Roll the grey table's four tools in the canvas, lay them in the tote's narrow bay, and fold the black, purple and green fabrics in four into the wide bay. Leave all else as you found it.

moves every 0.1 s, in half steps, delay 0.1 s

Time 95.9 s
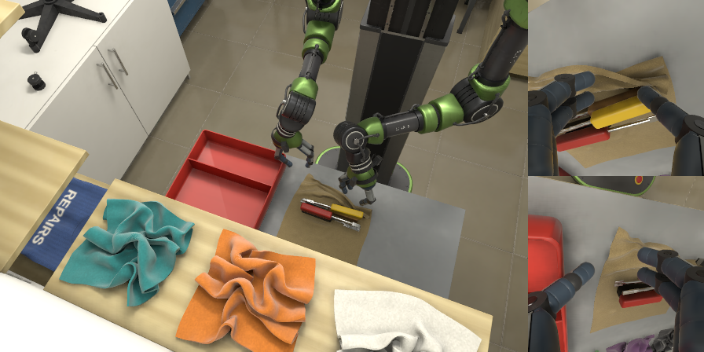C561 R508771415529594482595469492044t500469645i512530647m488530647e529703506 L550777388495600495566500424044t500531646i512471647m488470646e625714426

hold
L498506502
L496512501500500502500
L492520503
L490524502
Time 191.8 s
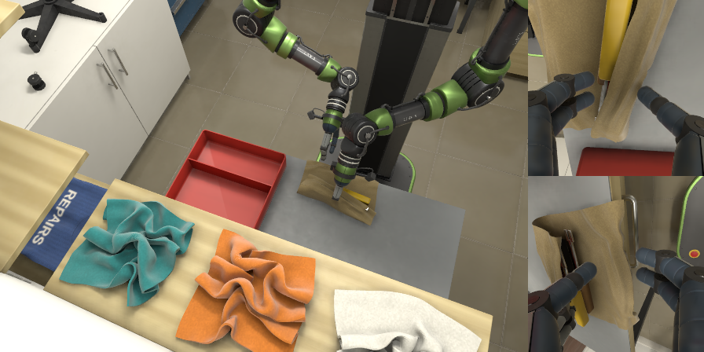C561 R531781430486587453535549580040t500471645i512528646m488528647e476698500 L539775393495600502464500407044t500531645i512470647m488470646e628714440

L510474475520502501500
L511482469524504500500
L511488463528504502500
L513492464530504502500
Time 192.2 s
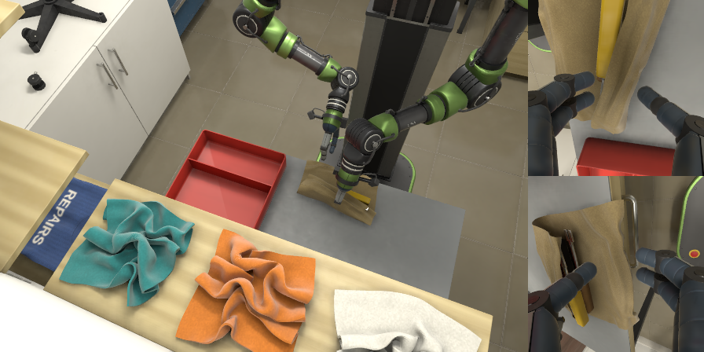C561 R531781430486587453535549580040t500471645i512528646m488528647e476698500 L540771389495599514462511408044t500531645i512470647m488470646e626714439

L514492462530504502500
L513492464530504502500
L514490462530504502500
L515492464530504500500
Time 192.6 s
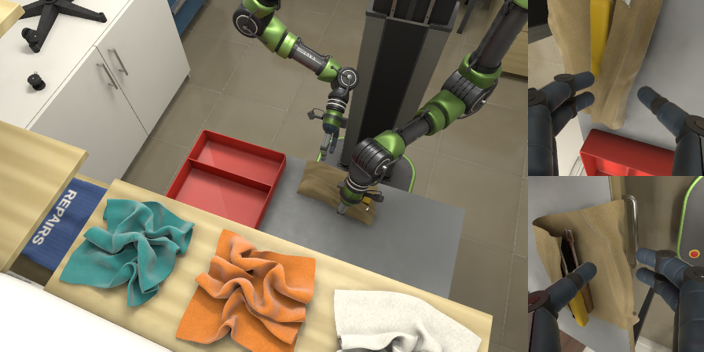C561 R531781430486587453535549580040t500471645i512528646m488528647e476698500 L542769383494594533460528413044t500531645i512470647m488470646e621713434

L513492470524504502500
L509494479518502501500
L506494489510502501500
hold
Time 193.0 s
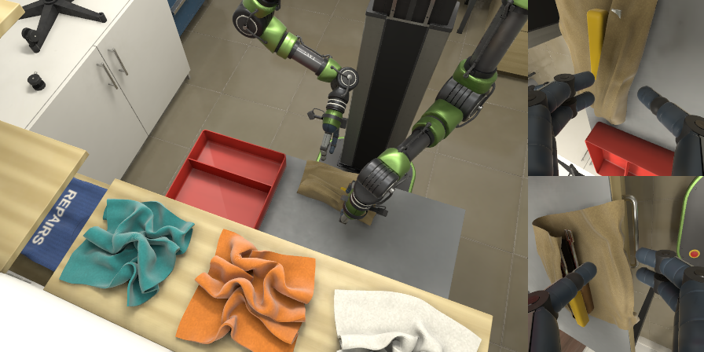C561 R531781429486587453535549580040t500471645i512528646m488528647e476698500 L544768378495588546458540419044t500531645i512470647m488470646e616712428

hold
hold
R502500500498500500500t500495500i500504500m500504500 L507500509492498501500t500504500i500495500m500495500
R504502499t500494500i500506500m500506500 L513500520485496504500t500507500i500493500m500493500
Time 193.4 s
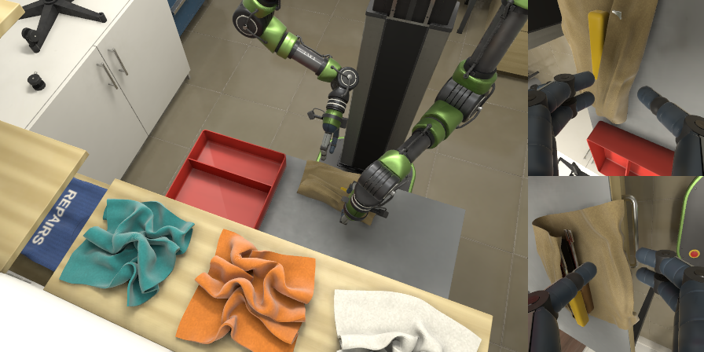C561 R531781430486587453535549580040t500471645i512528646m488528647e476698500 L544768378495588547458541419044t500531645i512470647m488470646e615712427

R507504497494500499500 L521500535477494505500
R508504497494500501500 L528500545471494508500
R509506495492500501500 L531500551467494507500
R511506496492500501500 L533500551464492509500
